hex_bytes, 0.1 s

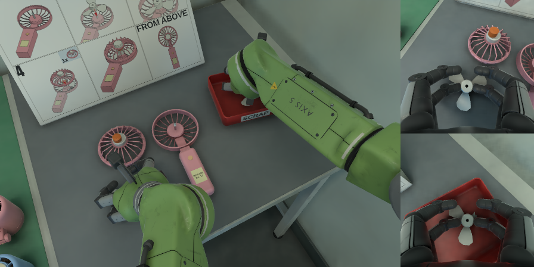R 118 585 507, 12 81 58, 98 0 -21, 31, tips 18 -24 131, 18 23 131, -18 19 128, -18 -19 128. L -153 587 252, -48 73 48, 71 0 70, 19, tips 18 18 131, 18 -17 131, -18 -18 131, -18 18 130. Base. Camera 604, -1 85 53, 100 1 0

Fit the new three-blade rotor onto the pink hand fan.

800800800800800800C0B8008008008008008008008088118007F4811800800800800800800E888007FB7E680084E7DA80086A7DD80079E7CE800800800
